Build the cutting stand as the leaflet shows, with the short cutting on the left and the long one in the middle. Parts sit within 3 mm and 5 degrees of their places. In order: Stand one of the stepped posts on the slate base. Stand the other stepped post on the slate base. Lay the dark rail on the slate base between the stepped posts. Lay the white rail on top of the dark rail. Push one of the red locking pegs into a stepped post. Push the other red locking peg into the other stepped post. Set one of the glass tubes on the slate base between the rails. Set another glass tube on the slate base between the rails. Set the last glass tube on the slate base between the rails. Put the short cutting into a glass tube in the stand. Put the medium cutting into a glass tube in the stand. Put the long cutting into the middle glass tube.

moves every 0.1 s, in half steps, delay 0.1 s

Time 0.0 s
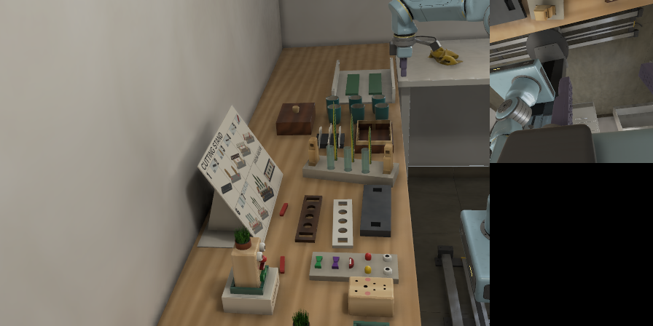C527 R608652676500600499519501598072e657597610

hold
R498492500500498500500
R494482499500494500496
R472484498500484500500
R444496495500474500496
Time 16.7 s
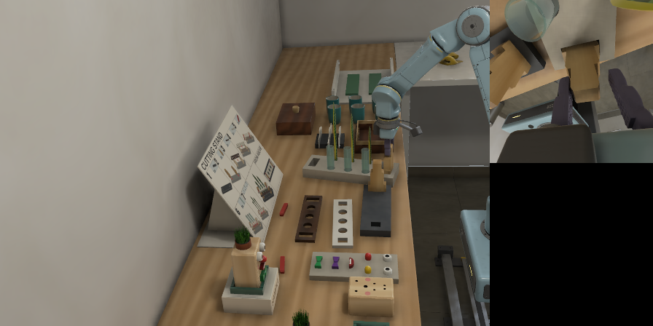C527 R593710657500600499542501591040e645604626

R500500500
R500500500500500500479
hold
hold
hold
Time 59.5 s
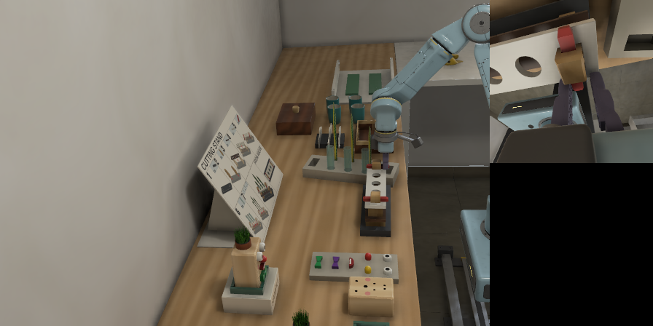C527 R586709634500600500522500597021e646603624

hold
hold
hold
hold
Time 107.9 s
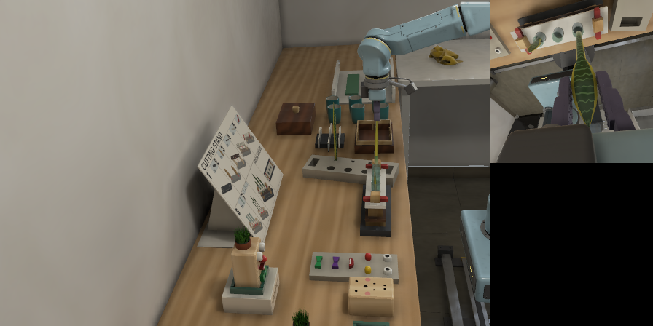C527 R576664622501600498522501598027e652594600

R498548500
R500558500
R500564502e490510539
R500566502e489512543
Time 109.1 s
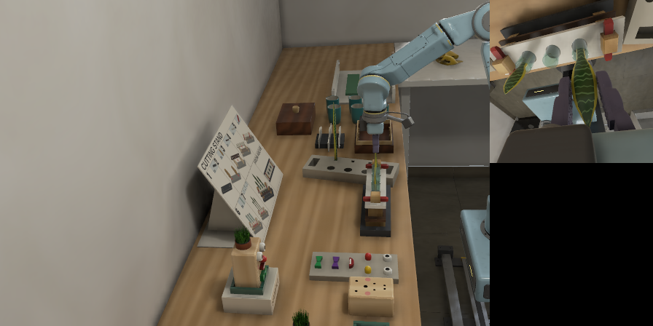C527 R576688622502600498523502597027e647599614

hold
hold
R500504498
R500510498
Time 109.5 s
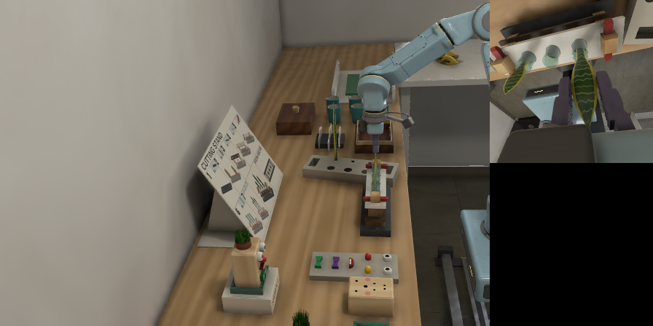C527 R576688622502600498523502597027e647599614

R500514498500498498500
R500512500
R500508500
hold
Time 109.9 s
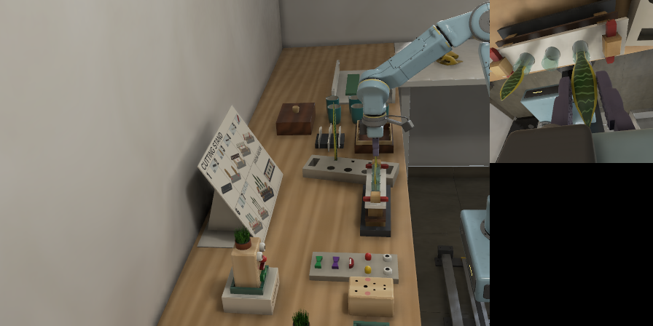C527 R576690622503600498522501598027e646599616

hold
hold
hold
hold
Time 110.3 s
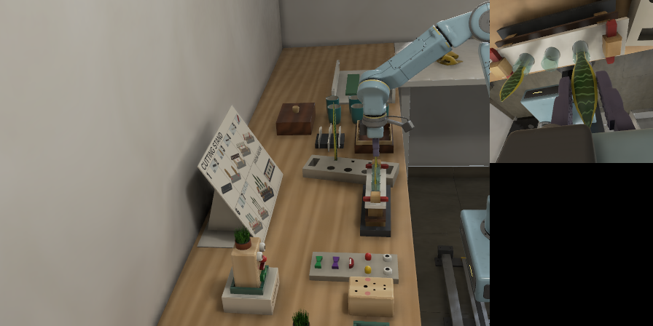C527 R576690622503600498522501598027e646599616

R500500498500500500509
R501500496
R499500496
hold
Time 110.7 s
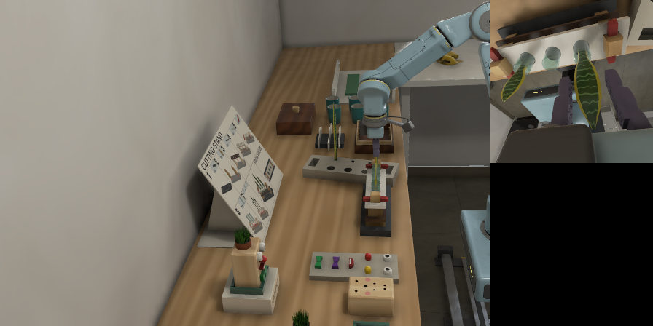C527 R576690621503600498522501598036e646599615

R500498500
R500486500
R500470500
R500446500
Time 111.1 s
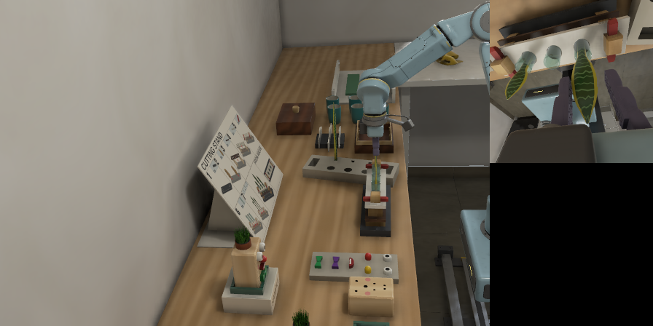C527 R576687621503600498522501598036e647598613

R500432500
R500442498e516490472
R500460500
R500480500498500500500
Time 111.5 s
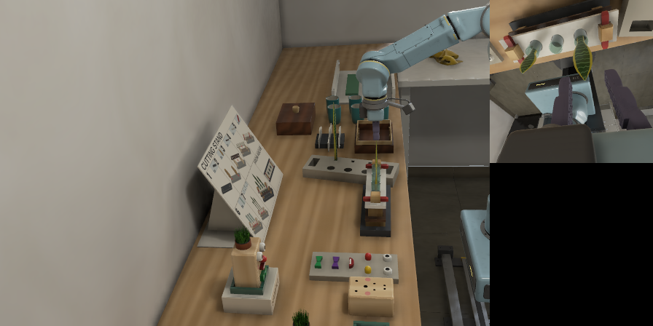C527 R576675621503600498522501598036e650596607

hold
hold
hold
hold
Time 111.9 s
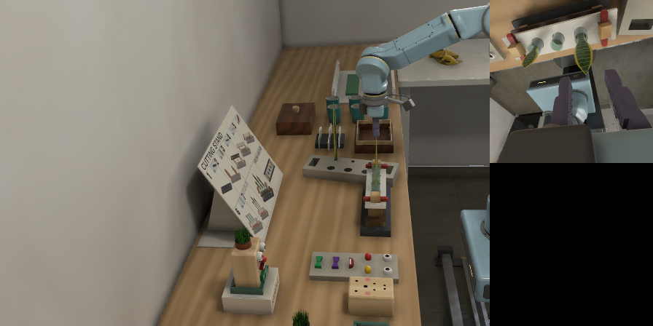C527 R576674621503600498522502598036e650596607

hold
hold
hold
hold
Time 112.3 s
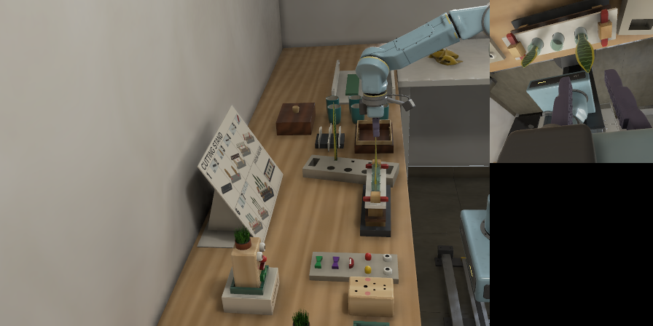C527 R576674621503600498522502598036e650596607

R499488506
R496476516500502500500
R488468541502504500500
R478468565502506500503
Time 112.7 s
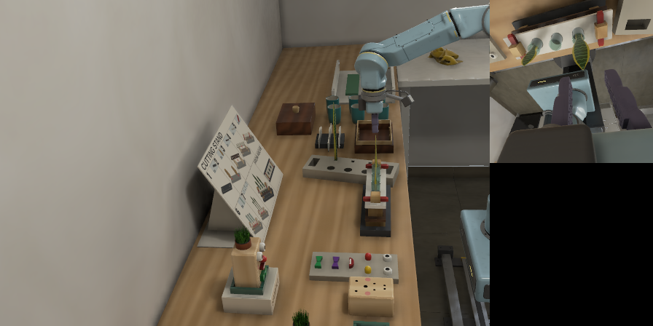C527 R575670625502600498523501597036e650596608

R471474584500508502503
R467480594500508502500
R467484596502506500500
R467488598502508500500e467538570
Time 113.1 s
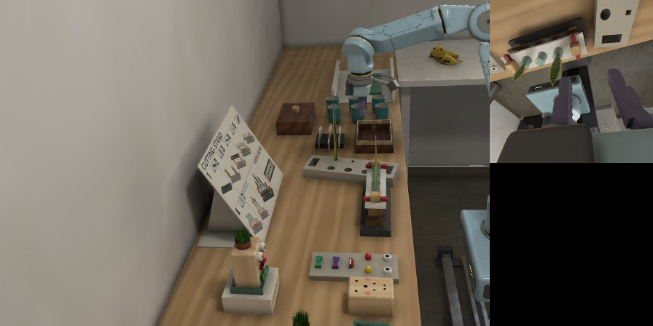C527 R568665645502600498529501596039e645602622

R467490596502508502500e465542567
R467492598502508502500
R465494596502506502503
R465498596502508500500
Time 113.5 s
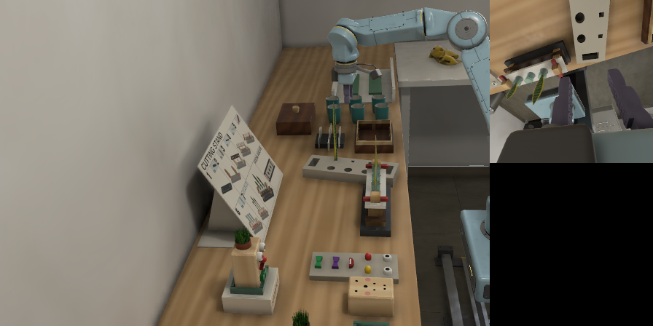C527 R560663666500600499534501594039e636612635

R469508592500508500500
R471514581500506502500
R482520554502504502500
R490522527
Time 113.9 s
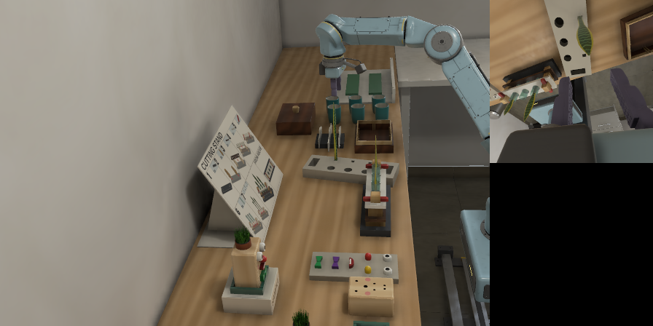C527 R555666683500600499538501592042e626622644

R497512508
R500504502
hold
hold
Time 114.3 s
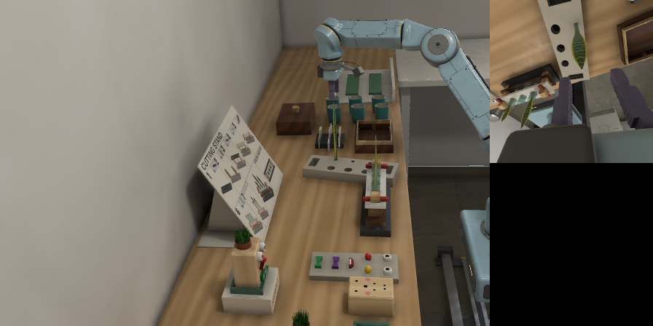C527 R554668684500600500539500592042e626622644

R498510498500502500500
R498524498500504500500
R498540500500504500500e508508515
R500550500e509510518
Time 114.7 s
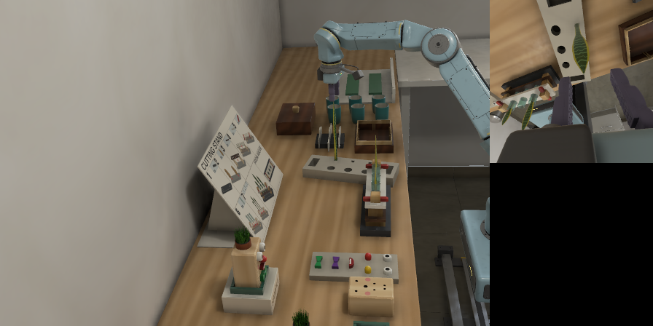C527 R554673684500600500540500591042e627623646

R500556500e507512517
R498556498
R500546502
R502534502
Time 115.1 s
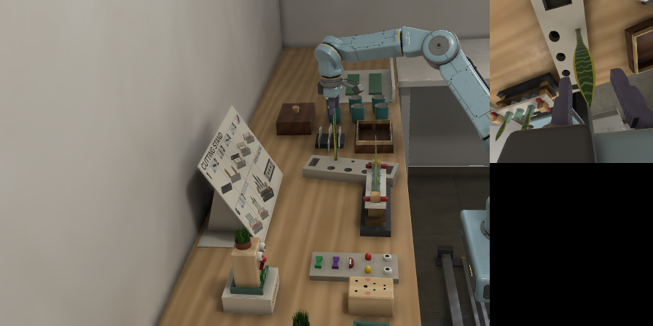C527 R554684684500600500541500591042e628626649

R502522502
R502516502
R502508500
hold
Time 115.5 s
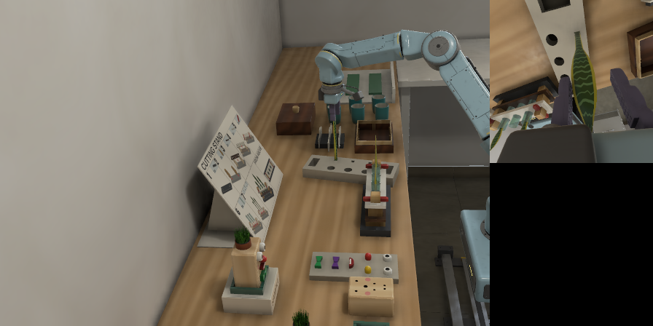C527 R554688684500600500541500591042e628626650

hold
R500500500500500500483
hold
hold
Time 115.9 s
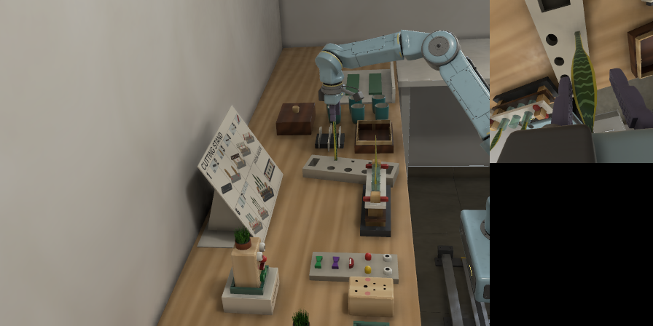C527 R554688684500600500541500591032e628626650

hold
R500500500500500500497
hold
hold
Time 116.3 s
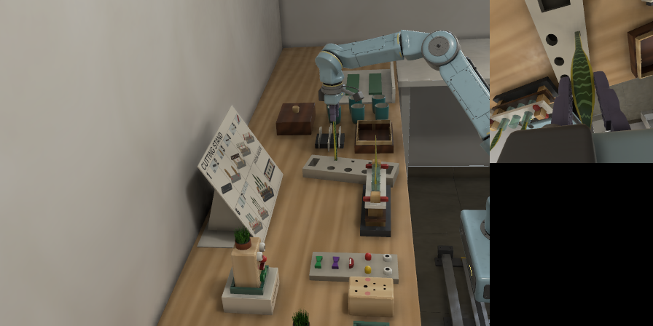C527 R554688684500600500541500591024e628626650

hold
R500484500
R500466500
R500448498
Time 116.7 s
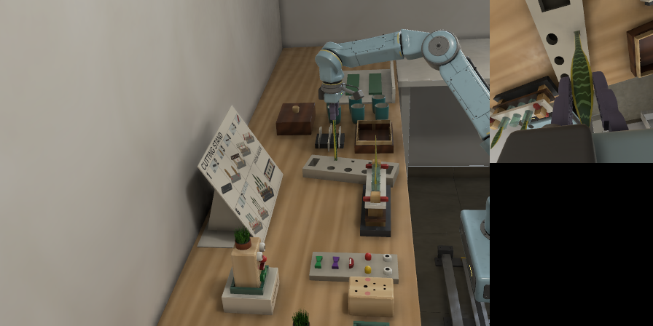C527 R554684684500600500541500591023e628625649

R499436492
R501426468500496500500
R503426440500494500500e514462464
R505438416500492500500e523456457
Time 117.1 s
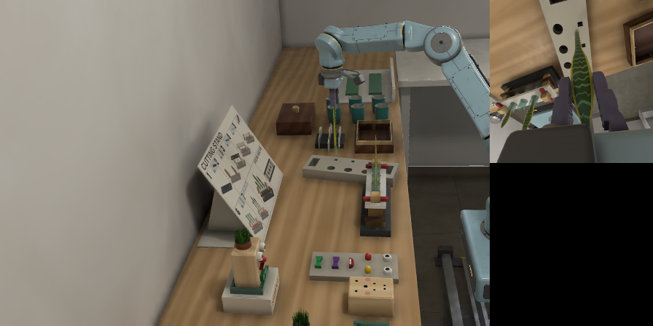C527 R554669677500600500538500592023e629619643

R507454404500492500500e526452451
R510464396500494500500e529452446
R512468395500494500500e529456444
R518468396498492500500e529458442
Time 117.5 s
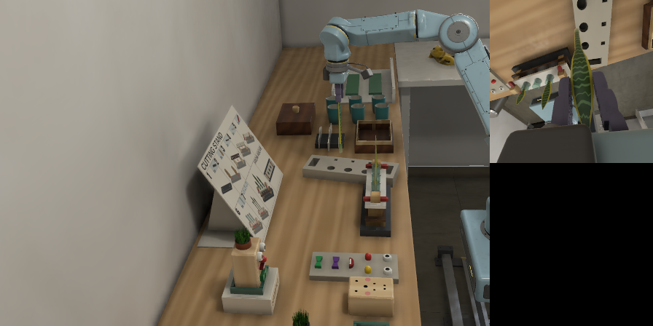C527 R557660655499600500534500594023e635609631

R524468396498492500500e534458438
R532470400500492500500e537460433
R536470398500492500500e540460425
R540470401498494500500
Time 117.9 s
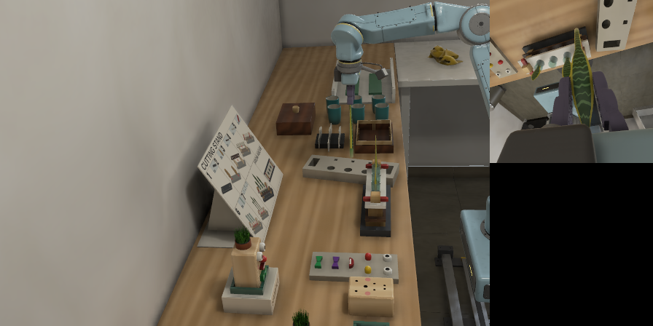C527 R563654633499600500528500596023e644600616

R543474404498494500500
R542486409500492498500
R539500421500494498500
R524514451500496500500
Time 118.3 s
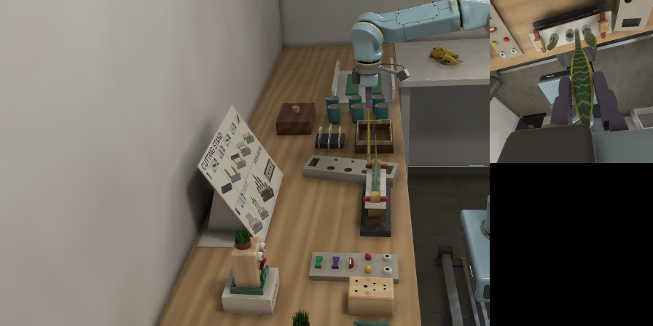C527 R572650613500600500523500597023e651593594

R511522479
R503516496
hold
R500500500
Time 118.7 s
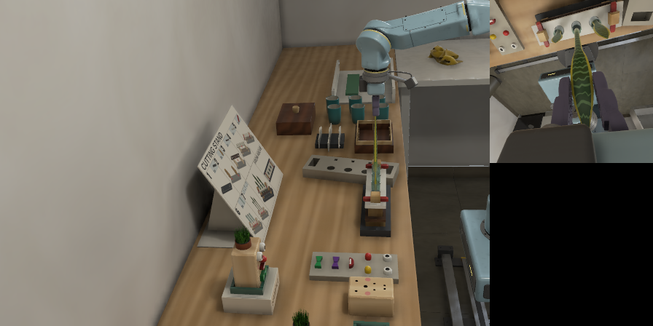C527 R574654610500600500523500597023e652593589

hold
hold
hold
R500508500500498500500
